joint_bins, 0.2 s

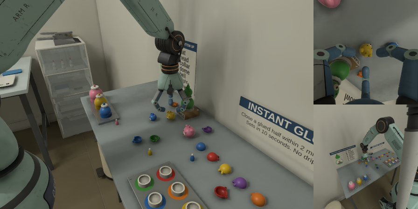R joints -11 33 97 -4 41 -107, 491 95 846, 0 -1 -100, -50 87 -1, 48, tips 0 -32 133, 28 16 133, -28 16 132. Torso joints 239. Base. Camera 145 -501 1239, 38 79 -47, 89 -45 -4

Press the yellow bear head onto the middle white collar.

128 130 127 128 127 128 85 128 128 128 128 128 128 128 128 128 128 128 128 128
